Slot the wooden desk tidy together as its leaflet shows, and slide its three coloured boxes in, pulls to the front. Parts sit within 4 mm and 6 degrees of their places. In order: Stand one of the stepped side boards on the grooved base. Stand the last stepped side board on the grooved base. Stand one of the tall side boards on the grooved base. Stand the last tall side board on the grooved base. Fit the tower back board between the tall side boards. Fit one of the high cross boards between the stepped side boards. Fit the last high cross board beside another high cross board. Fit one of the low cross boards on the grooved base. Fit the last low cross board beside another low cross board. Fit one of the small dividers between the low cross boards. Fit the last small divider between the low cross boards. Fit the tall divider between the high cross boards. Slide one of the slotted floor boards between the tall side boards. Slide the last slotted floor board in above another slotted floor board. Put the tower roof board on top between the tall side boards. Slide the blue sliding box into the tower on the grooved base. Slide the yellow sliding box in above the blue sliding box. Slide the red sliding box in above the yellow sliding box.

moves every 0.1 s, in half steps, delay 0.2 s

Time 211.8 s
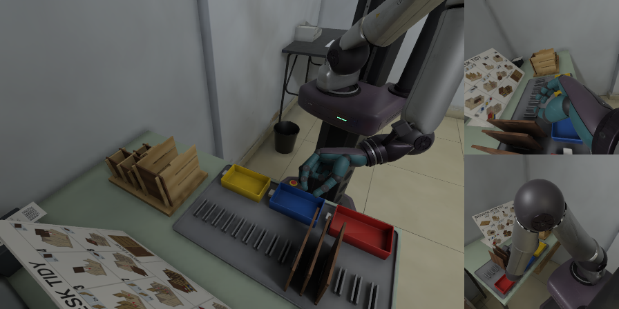C542 R546603332437552442429490569014t515532625i523561625m506561625r490540566l479539559e612500372

R582584463491514518500
R539604470494508511500
R500596467
R481570465
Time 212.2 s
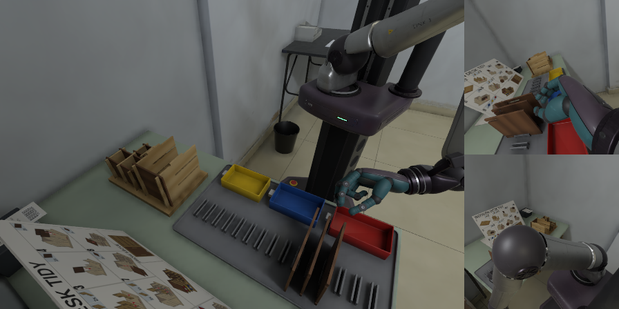C542 R562612326426541446437486576014t515532625i523561625m506561625r490540566l479539559e622513365

R482538473
R489516486
hold
hold
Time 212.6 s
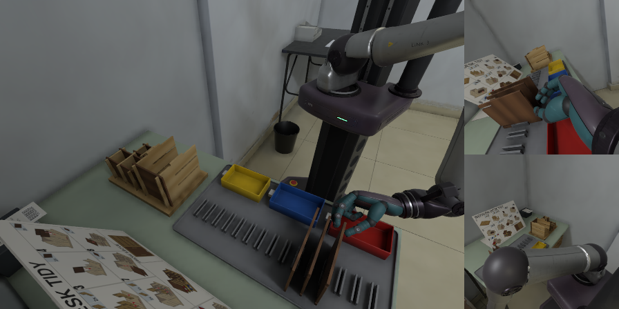C542 R560623321425540447437485577014t515532625i523561625m506561625r490540566l479539559e623528357

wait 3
R498498502
hold
hold
R490498490
R482498479
R478498474e490508492
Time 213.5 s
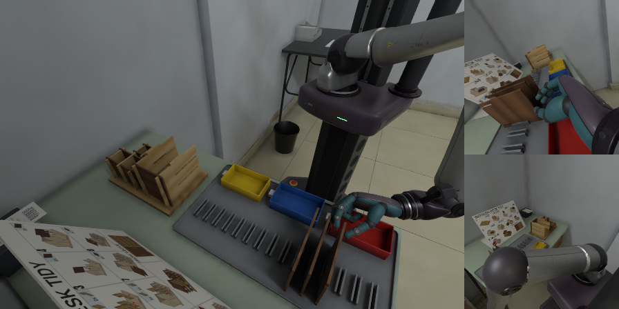C542 R559623321426540446437485576014t515532625i523561625m506561625r490540566l479539559e623528357

R480498473e493508493
R485498476
R490498480
hold
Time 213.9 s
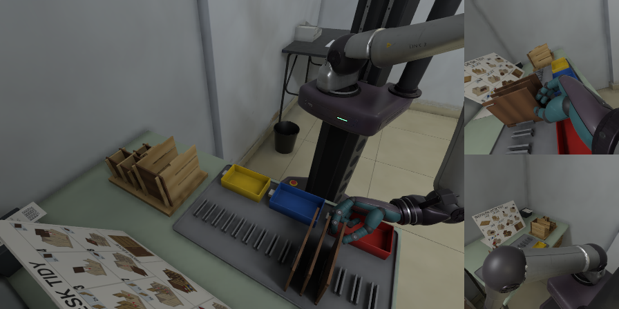C542 R556623317425540447437485576014t515532625i523561625m506561625r490540566l479539559e621529356

hold
hold
hold
Rt500508499i498498500m499499500
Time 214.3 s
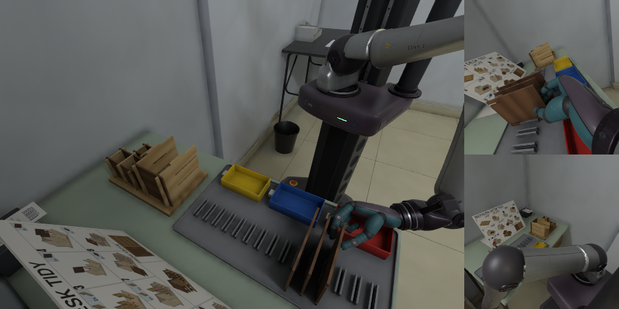C542 R555623314426540446437485576014t515532625i523561625m506561625r490540566l479539559e621529355

Rt502515495
Rt502515495m499499500
Rt502513495m499499500
Rt502512495i499498500
Rt502513494i498496499m499497499
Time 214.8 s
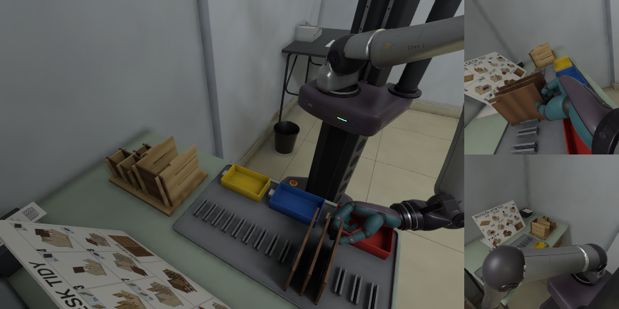C542 R555623314426540446437485576001t517545621i522561626m505561626r490540566l479539559e621529355

Rt502513493i498494498m499496498
Rt501513494m499494498
Rt501511494i501493498
Rt500510495m500494497
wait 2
R500486502507500495500
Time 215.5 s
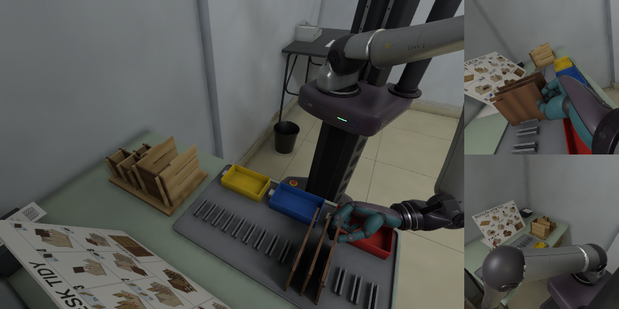C542 R555623314426540446437485576000t517548620i521562626m503561626r490540566l479539559e621529355

R500472502516500489500
R501456504527500482500
R501450504533500479500
R503446504538500476500
R501446504538500476500
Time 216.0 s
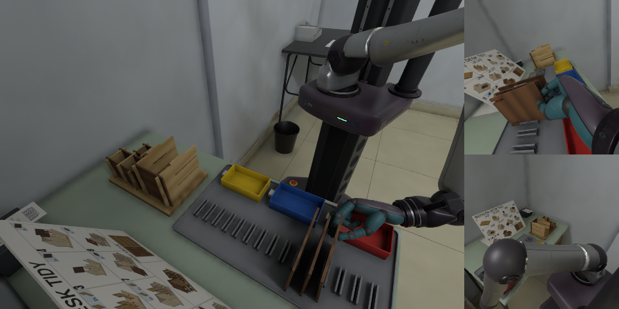C542 R555619315428550451436482575000t517548620i521562626m503561625r490540566l479539559e616520357

R501446504540500474500
R501450504540500474500
R500452502540500474500
R500456502540500476500e459462520
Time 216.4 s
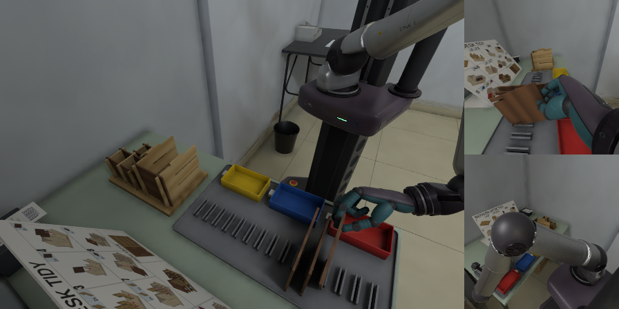C542 R556611315437569464433475570000t517548620i521562626m503561625r490540566l479539559e606509362

R498458498538500476500e462472514
R497462496538500476500e463480509
R495466493540500476500e462488501
R492470491540500474500e462496495
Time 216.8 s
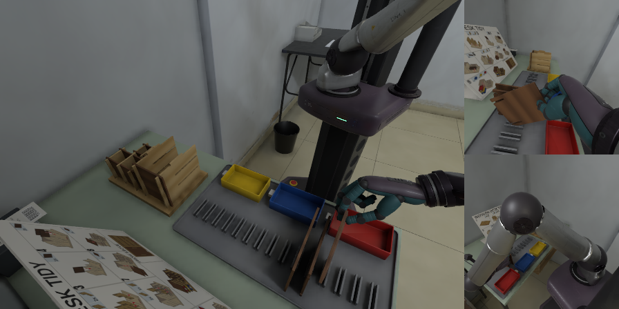C542 R556606316446582479430470565000t517548620i521562626m503561625r490540566l479539559e601504364

R489474488540500474500
R489478484540500476500
R486480480540500476500
R483480475540500476500
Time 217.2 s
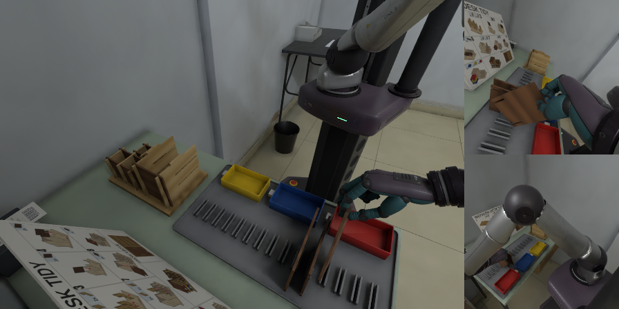C542 R556601315459591499425467558000t517548620i521562626m503561625r490540566l479539559e595502364

R480474471538500476500
R478468470536500477500
R480462473529500482500
R486462480520500486500
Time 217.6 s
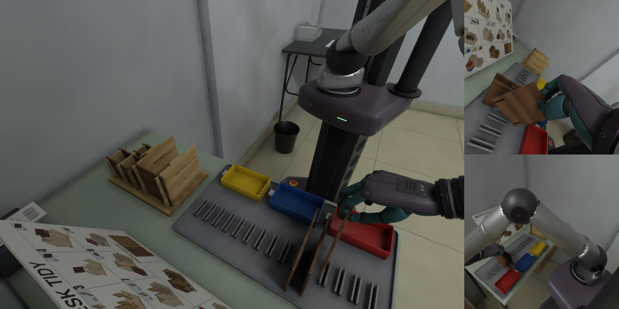C542 R554598311472594520420465550000t517548620i521562626m503561625r490540566l479539559e589506360

R492472489
hold
hold
hold
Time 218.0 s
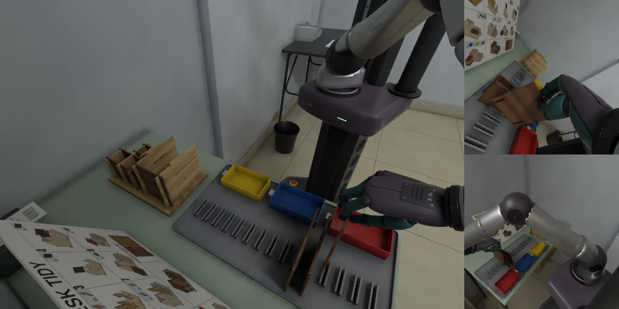C542 R551592308481592533417466545000t517548620i521562626m503561625r490540566l479539559e585510358

hold
R500474502
R500446502
R500408502500500500500e507468525
R501382504e508462531
